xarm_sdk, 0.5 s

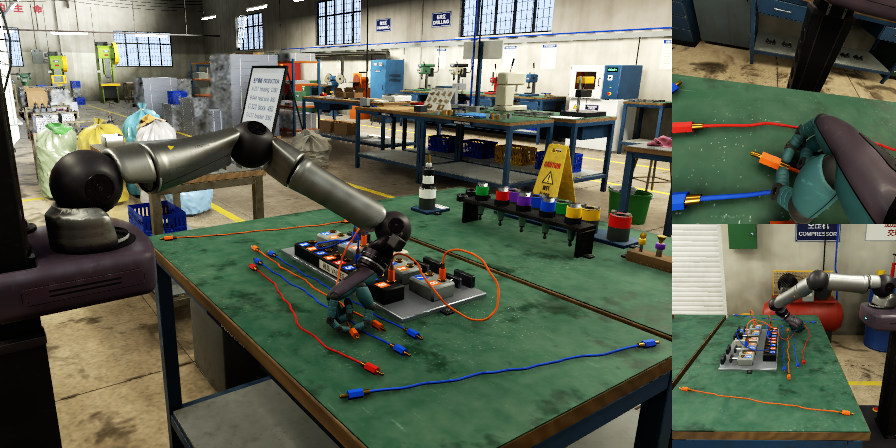R 476 -203 1, -15 -38 -91, -93 35 0, 0, tips 18 35 106, 19 55 108, 7 45 65, -10 42 57, -22 41 52. Base. Camera -91 -1014 510, 53 80 -27, 84 -55 0
arm.set_servo_cartesian([475.9, -203.0, 0.9, 179.9, -24.0, -110.8])
arm.set_gripper_position(3)
arm.move_thumb(17.9, 34.5, 106.4)
arm.move_index(19.0, 55.0, 108.0)
arm.move_middle(6.7, 44.8, 64.8)
arm.move_ring(-9.6, 41.8, 57.4)
arm.move_little(-21.6, 41.4, 52.0)
base.move(0.0, 0.0, 0.0)

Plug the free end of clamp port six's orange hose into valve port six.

arm.set_servo_cartesian([475.9, -202.7, 16.9, 179.9, -24.0, -110.7])
arm.set_gripper_position(0)
arm.move_thumb(18.0, 37.5, 105.3)
arm.move_index(19.2, 51.4, 106.4)
arm.move_middle(6.7, 43.8, 67.2)
arm.move_ring(-10.0, 41.7, 60.0)
arm.move_little(-21.1, 40.3, 53.5)
base.move(-0.1, -0.1, 0.0)
